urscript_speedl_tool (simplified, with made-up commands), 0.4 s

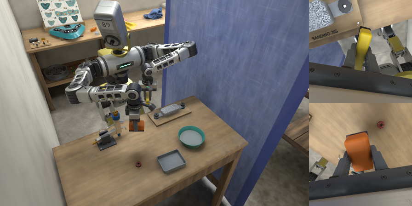R -86 776 763, 1 100 0, 0 0 -100, 43. L -38 861 1084, 0 100 0, -100 0 0, 19. Base. Camera 1801, 0 64 77, 100 -1 0

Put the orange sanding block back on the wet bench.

right: speedl(in_tool([-0.001, 0.000, -0.001, 0.00, 0.00, 0.00]), a=5)
right: rq_move(178)
left: speedl(in_tool([0.000, 0.000, 0.000, 0.00, 0.00, 0.00]), a=5)
left: rq_move(254)
set_base([-0.030, 0.004, -0.627])
